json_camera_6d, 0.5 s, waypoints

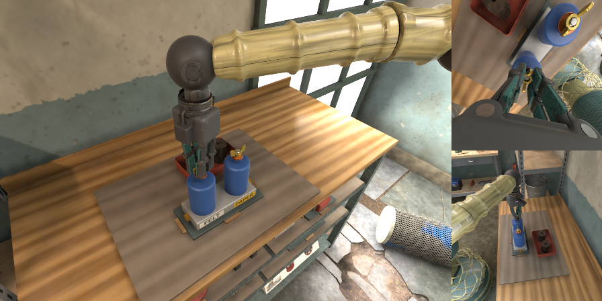R -58 31 563, -1 77 64, 83 36 -42, 15. Camera 593, 1 -76 -65
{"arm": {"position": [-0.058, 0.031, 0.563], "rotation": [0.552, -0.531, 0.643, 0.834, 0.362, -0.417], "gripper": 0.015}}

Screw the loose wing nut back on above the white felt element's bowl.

{"arm": {"position": [-0.058, 0.034, 0.565], "rotation": [0.782, -0.395, 0.482, 0.623, 0.510, -0.592], "gripper": 0.010}}
